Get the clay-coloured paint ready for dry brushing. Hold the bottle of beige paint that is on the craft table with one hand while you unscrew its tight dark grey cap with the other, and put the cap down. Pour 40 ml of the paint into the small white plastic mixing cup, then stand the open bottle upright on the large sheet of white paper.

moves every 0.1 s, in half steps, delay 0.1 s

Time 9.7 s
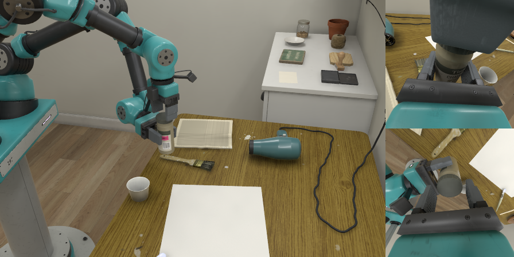C531 R474642507500600500566500425063 L476659504571513431430500428052

R500514500
hold
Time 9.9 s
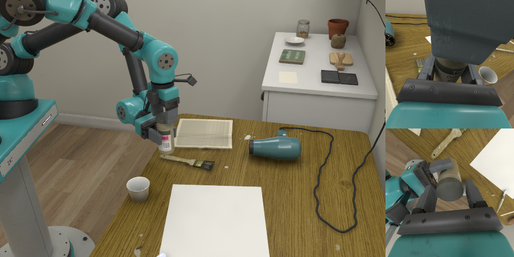C531 R474644507500600500566500425063 L476659504571513431430500428052

hold
R500500500500500500492
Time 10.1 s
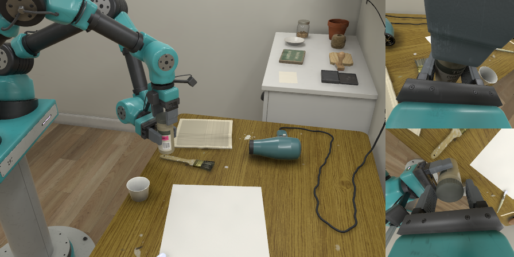C531 R474644507500600500566500425063 L476659504571513431430500428052

hold
R500500500500500500492
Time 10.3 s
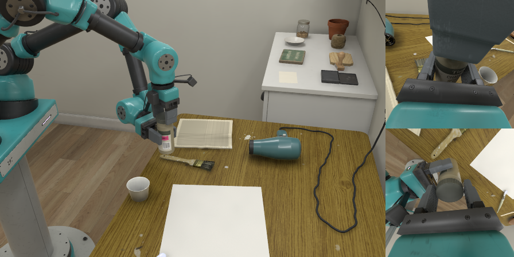C531 R474644507500600500566500425055 L476659504571513431430500428052

hold
R500500500500498500500
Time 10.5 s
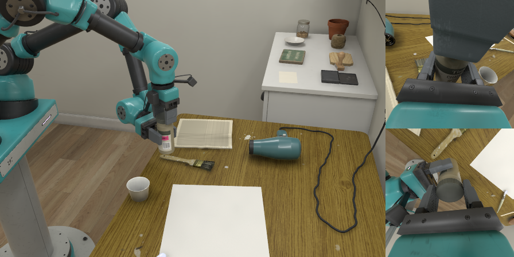C531 R474644507500600500566500425054 L476659504571513431430500428052

R500500500500486500492 L500498500499502498500
R500500500500472500500 L500500500499506498500
